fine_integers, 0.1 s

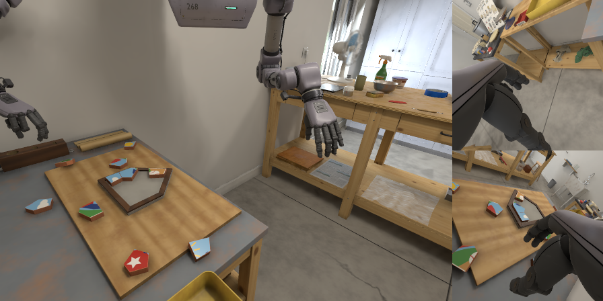R 233 -578 167, 4 3 -100, 25 97 4, 66, tips 15 7 124, 24 87 125, 5 88 125, -11 40 66, -27 37 59. L 306 321 161, -2 19 -98, -100 -2 1, 96, tips 15 12 123, 26 -105 124, 5 -106 125, -16 -106 122, -40 -102 103. Base. Camera 969 -24 485, -89 8 -46, 8 100 3
23329,-57775,16683,3959,30827,551,6570,1476,658,12442,2415,8705,12528,500,8752,12500,-1129,3985,6573,-2697,3725,5911,30647,32077,16089,-21493,21027,2195,9600,1503,1199,12308,2592,-10543,12443,500,-10620,12530,-1612,-10634,12168,-3972,-10202,10318,0,0,0

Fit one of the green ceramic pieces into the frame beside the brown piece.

19489,-57587,12813,3825,29769,2218,6560,1485,661,12441,2384,8669,12525,500,8719,12503,-1152,3995,6549,-2729,3728,5881,30612,32090,16085,-21492,21026,2202,9600,1500,1196,12309,2592,-10541,12444,500,-10618,12530,-1612,-10634,12168,-3972,-10201,10319,-10,18,1
